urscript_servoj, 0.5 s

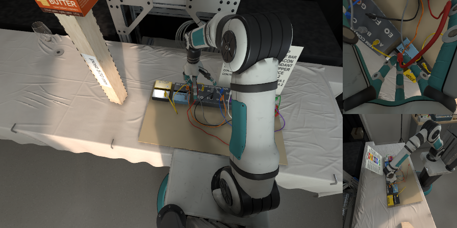R joints -20 37 93 -5 57 -60, 575 174 185, -11 -12 -99, 10 99 -13, 82, tips 0 -118 127, 112 -37 129, 9 9 148, -10 14 147, -11 -5 148. Torso joints 663. Base. Camera 6 199 870, 46 8 -88, 17 -99 0
servoj([-0.3566, 0.6479, 1.6302, -0.0838, 1.0034, -1.0557])
rq_move(122)
set_thumb([0.000, -0.118, 0.127])
set_index([0.112, -0.037, 0.129])
set_middle([0.009, 0.009, 0.148])
set_ring([-0.010, 0.014, 0.147])
set_little([-0.011, -0.005, 0.148])
set_torso([0.663])
set_base([0.000, 0.000, 0.0000])

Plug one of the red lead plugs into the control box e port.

servoj([-0.2435, 0.7756, 1.6109, -0.1054, 0.9621, -0.9587])
rq_move(146)
set_middle([-0.001, -0.001, 0.140])
set_ring([-0.010, 0.013, 0.146])
set_little([0.001, 0.002, 0.140])
set_base([0.000, 0.000, -0.0002])
